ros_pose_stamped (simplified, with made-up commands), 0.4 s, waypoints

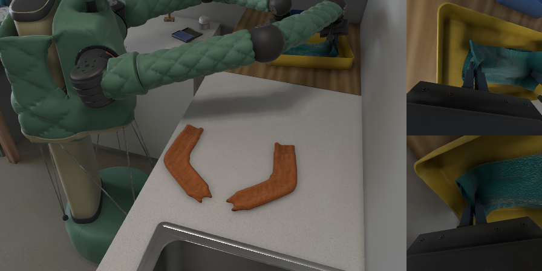R 1036 152 69, 32 28 -91, -93 29 -23, 7. L 829 197 71, 30 29 -91, 93 -28 22, 4. Base. Camera 311 -1259 840, 9 74 -66, 99 -10 2
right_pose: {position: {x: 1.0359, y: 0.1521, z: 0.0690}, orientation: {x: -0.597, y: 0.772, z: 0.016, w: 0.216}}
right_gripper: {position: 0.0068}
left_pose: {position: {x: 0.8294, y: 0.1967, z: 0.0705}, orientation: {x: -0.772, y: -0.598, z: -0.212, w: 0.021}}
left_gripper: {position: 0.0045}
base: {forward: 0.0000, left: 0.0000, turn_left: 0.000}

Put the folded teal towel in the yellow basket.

right_pose: {position: {x: 1.0378, y: 0.1528, z: 0.0428}, orientation: {x: -0.613, y: 0.775, z: 0.016, w: 0.154}}
right_gripper: {position: 0.0059}
left_pose: {position: {x: 0.8297, y: 0.1965, z: 0.0429}, orientation: {x: -0.772, y: -0.620, z: -0.131, w: 0.047}}
left_gripper: {position: 0.0043}
base: {forward: 0.0002, left: 0.0005, turn_left: 0.001}
